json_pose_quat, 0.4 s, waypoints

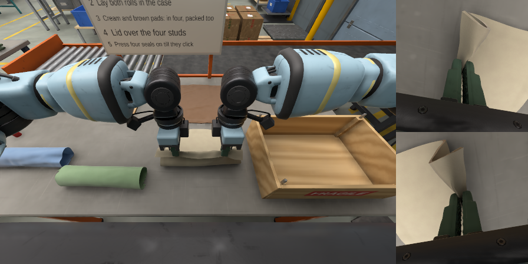R 413 -81 95, -16 0 -99, -99 0 16, 5. L 413 69 94, -14 -1 -99, 99 0 -14, 4. Base. Head 0 53. Camera 196 0 479, 60 0 -80, 0 -100 0
{"right": {"position": [0.413, -0.081, 0.095], "rotation": [0.055, 0.704, -0.706, -0.056], "gripper": 0.005}, "left": {"position": [0.413, 0.069, 0.094], "rotation": [0.047, -0.705, -0.706, 0.051], "gripper": 0.004}, "base": [0.000, 0.000, 0.000], "head": [0.001, 0.924]}

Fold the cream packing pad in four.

{"right": {"position": [0.457, -0.082, 0.094], "rotation": [0.108, 0.698, -0.700, -0.108]}, "left": {"position": [0.458, 0.069, 0.093], "rotation": [0.104, -0.698, -0.701, 0.103]}}
